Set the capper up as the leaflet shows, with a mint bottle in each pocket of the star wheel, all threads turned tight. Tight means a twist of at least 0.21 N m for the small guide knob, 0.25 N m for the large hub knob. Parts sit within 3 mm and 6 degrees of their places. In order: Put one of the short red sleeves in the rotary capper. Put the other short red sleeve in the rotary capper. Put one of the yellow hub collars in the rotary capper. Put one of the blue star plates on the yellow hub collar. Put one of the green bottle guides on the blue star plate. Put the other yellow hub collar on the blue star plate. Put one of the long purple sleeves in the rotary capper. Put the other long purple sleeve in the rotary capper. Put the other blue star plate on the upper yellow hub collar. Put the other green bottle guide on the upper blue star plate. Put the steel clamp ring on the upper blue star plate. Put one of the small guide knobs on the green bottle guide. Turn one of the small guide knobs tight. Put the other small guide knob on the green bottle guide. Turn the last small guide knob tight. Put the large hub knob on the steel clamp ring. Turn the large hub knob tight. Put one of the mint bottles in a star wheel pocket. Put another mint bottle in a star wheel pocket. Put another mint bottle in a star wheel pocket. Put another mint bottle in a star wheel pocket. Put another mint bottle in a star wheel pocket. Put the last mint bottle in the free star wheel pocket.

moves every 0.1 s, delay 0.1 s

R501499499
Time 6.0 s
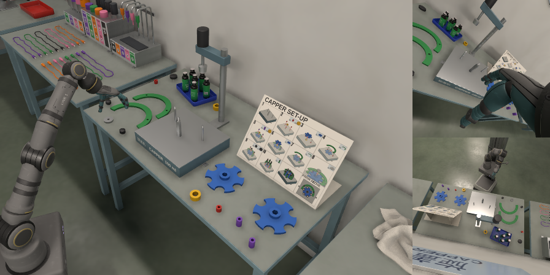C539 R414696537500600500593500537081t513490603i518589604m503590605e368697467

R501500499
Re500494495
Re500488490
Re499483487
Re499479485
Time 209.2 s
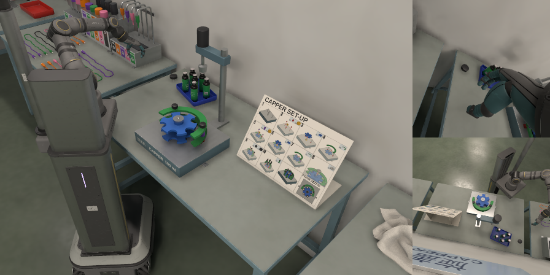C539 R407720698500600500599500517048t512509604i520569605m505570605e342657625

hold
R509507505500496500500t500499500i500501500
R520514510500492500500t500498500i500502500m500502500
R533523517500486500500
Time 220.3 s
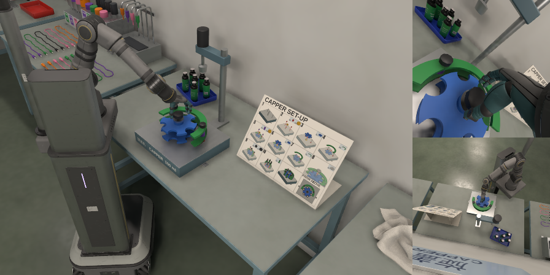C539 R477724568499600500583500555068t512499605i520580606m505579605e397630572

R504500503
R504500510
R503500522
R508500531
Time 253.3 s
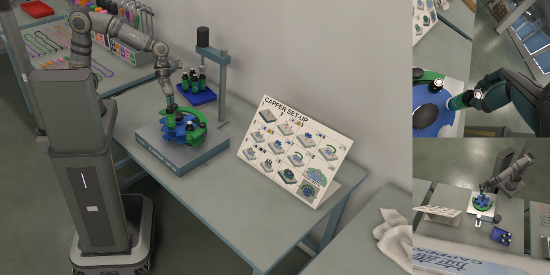C539 R469702549499600500524500403017t514523604i521553605m506554605e386627584

R502503499
hold
hold
hold
R500499501
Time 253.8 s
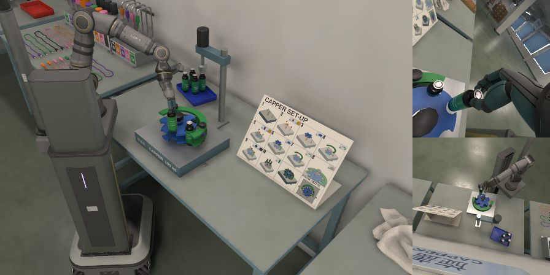C539 R470704548500600500524500403017t514523604i521553605m506554605e389628587

hold
hold
R500499502
hold
hold
R500499501
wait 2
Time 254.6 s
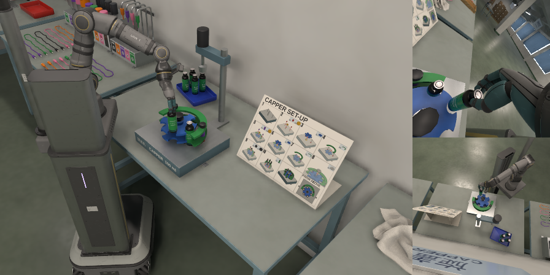C539 R470703548500600500524500403017t514523604i521553605m506554605e389628587

R499503501499500501500
R497507502499500502500
R497511502
R498514502499500501500
R499520501
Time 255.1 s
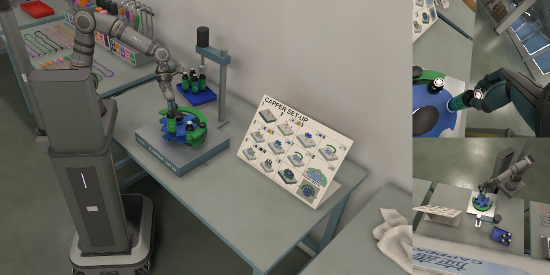C539 R469706549498600499524500403017t514523604i521553605m506554605e390629588

R500526501
R500532501
R500534502
R500533502
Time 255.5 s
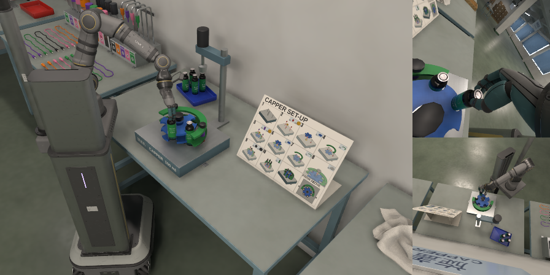C539 R469715549498600499524499403017t514523604i521553605m506554605e393630592

R500530502t501510498i498494498m500495498
R500521501t500503499i499498499m500498499
R500511501t500499500i500501500m500501500
Rt500499500i501501500m500502500
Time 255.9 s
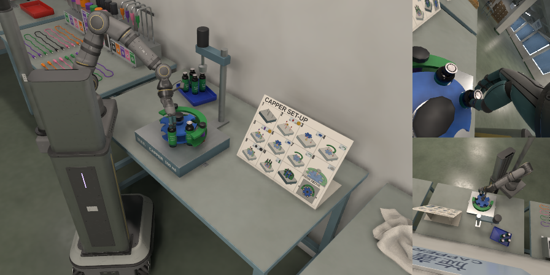C539 R469724549498600499524499403019t513522604i520553605m506554605e399634596

Rt500499500i501502500m500502500
Rt500498500i500502500m500502500
Rt500496500i500504500m500504500
Rt500498500m500503500
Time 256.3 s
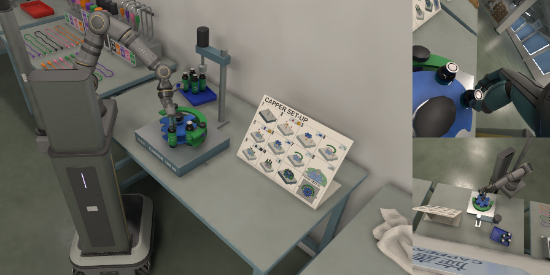C539 R469725549498600499524499403023t513520604i521556605m506557605e400634597

Ri500503500m500503500
R500495502i499503500
R500487504500499500500
R500479515500497500500t500499500
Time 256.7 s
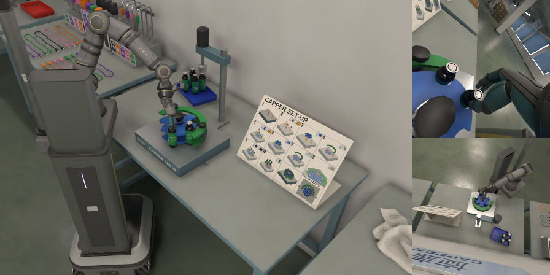C539 R469724549498600499524499403028t513519604i521559605m506560605e399634597

R501477531500494500500
R501480548500492500500m499501500
R502486562500490500500
R503491569500488500500i500501500
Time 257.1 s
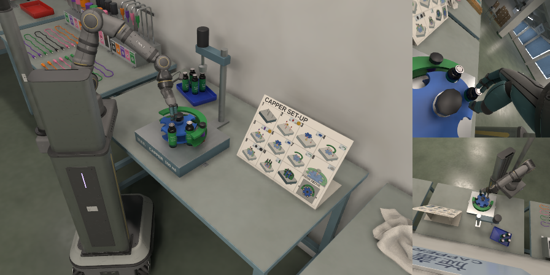C539 R469717559499600499530499405030t513518604i520561605m505561605e393631595

R503494573500487500500
R504497574501486500500t500499500m500501500
R505499574501484500500
R506502573501482500500
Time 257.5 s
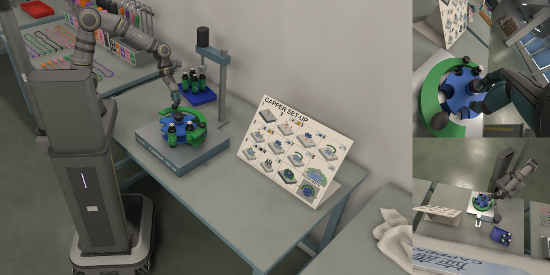C539 R470715583499600499544499410031t513517604i520561605m505561605e389630597

R508503573500481500500
R509504573501480500500
R511505573501479500500
R512506573501478500500i500501500
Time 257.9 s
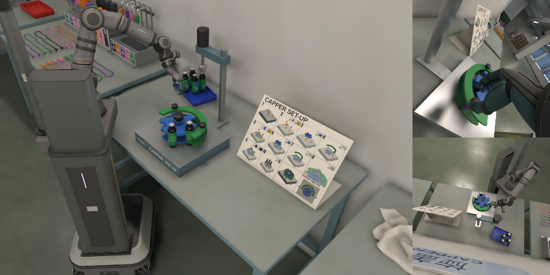C539 R473716607499600499562499422032t513517604i520562605m505562605e388633604

R513506572501477500500
R514507572501477500500
R515507571501477499500
R515508571501478499500t500499500m500501500
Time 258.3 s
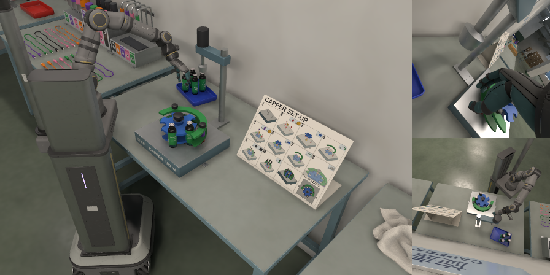C539 R477718630499600499580500440033t513517604i520562605m505562605e390637612

R516509570501478499500
R516510570500479500500
R516512570500479500500
R516515569501480500500
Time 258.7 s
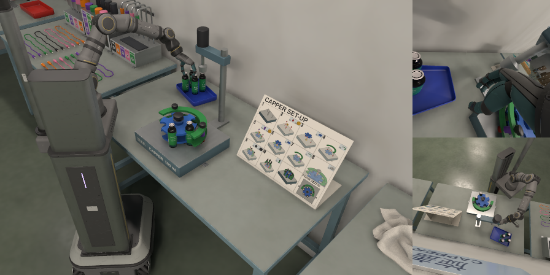C539 R482721654500600499592500461034t513516604i520562605m505563605e395645620

R516518567501480500500
R515522558501482500500t500499500i500501500
R512524544501485500500
R508522527501490499500
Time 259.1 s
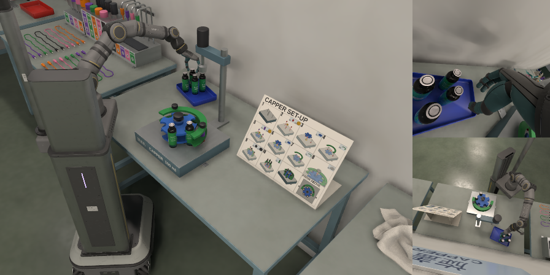C539 R486727675499600499598501482034t513516604i520563605m505563605e402658627

R504513513
hold
R500501501
hold
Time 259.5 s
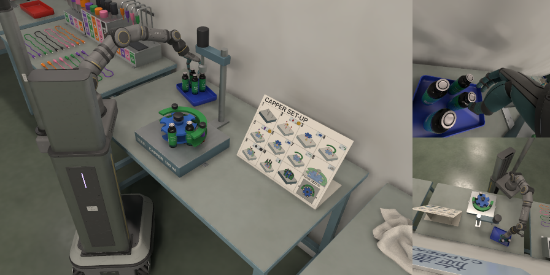C539 R488732680500600500599500489035t513516604i520563605m505563605e405664629

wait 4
R500499499
hold
hold
hold
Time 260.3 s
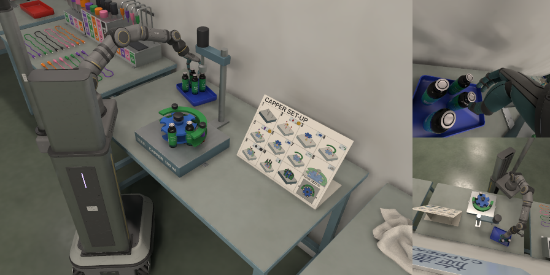C539 R488732680500600500599500489035t513516604i520563605m505563605e405664629

R501505501
R502510501t500502500i500498500m500498500
R502515501t500503500
R501516500t500502500i500498500
R500513500t500504500i500495500m500495500
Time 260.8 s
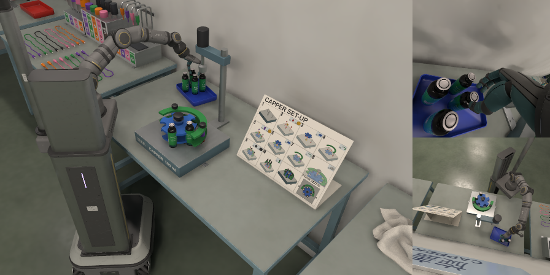C539 R488735680500600500599500489031t513517604i520562605m505561605e406666629

R500509500t500504500i500495500
R500505500i500495500m500495500
R500502500t500503500i500495500m500495500
Rt500503500i500495500m500495500
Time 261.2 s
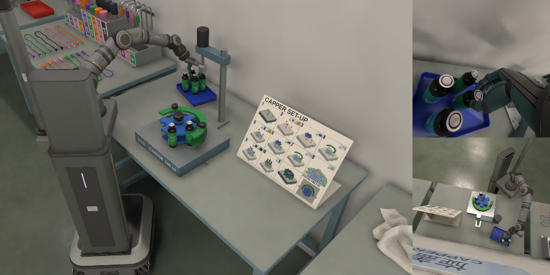C539 R488738680500600500599500489022t513521604i520556605m505556605e406668630

Rt500504500i500494500m500495500
Rt500499500i500496500m500500499
Rt500505499i499498499m500498499
Rt501511497i499496498m500496498
